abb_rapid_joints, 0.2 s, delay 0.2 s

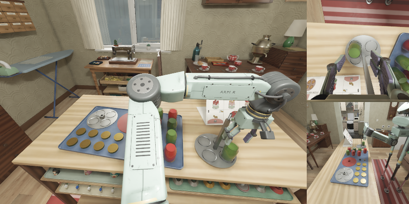R joints -15 112 80 106 -109 -93 -95, 587 -307 158, 9 0 -100, -3 100 0, 68. Torso joints 612. Base. Camera 244 6 560, 82 6 -57, 7 -100 0
MoveAbsJ [-15.3,112.0,80.1,106.3,-108.7,-93.0,-95.1], vmax, fine, tool0;
g_MoveTo 68.5;
Set_torso [612.4];
Set_base [0.0,0.0,0.0];

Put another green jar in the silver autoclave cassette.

MoveAbsJ [-29.9,110.8,72.6,117.0,-108.6,-95.1,-90.1], vmax, fine, tool0;
Set_base [-0.1,-0.1,0.0];
